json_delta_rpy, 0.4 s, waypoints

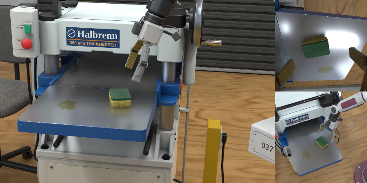R 160 -585 105, 32 -16 -93, 46 89 1, 137. Camera 999 540 560, -57 -74 -35, -80 60 2

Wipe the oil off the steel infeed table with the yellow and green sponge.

{"arm": {"position": {"x": 0.7, "y": -11.0, "z": -12.4}, "rotation": {"roll": -0.9, "pitch": -0.8, "yaw": -0.9}}}
